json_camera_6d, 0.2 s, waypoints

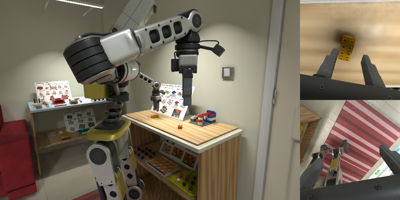R 108 -8 530, 2 98 18, -15 18 -97, 110. L 53 79 1511, 2 98 18, 39 16 -91, 46. Base. Camera 442, -2 -98 -18
{"right": {"position": [0.108, -0.008, 0.530], "rotation": [0.988, 0.009, -0.153, -0.152, 0.184, -0.971], "gripper": 0.110}, "left": {"position": [0.053, 0.079, 1.511], "rotation": [0.921, -0.090, 0.380, 0.390, 0.162, -0.906], "gripper": 0.046}, "base": [0.000, 0.000, 0.000]}

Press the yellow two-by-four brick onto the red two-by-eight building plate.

{"right": {"position": [0.109, -0.007, 0.530], "rotation": [0.988, 0.010, -0.153, -0.152, 0.183, -0.971], "gripper": 0.110}, "left": {"position": [0.042, 0.100, 1.521], "rotation": [0.924, -0.085, 0.373, 0.382, 0.165, -0.909], "gripper": 0.046}, "base": [0.000, 0.000, 0.000]}
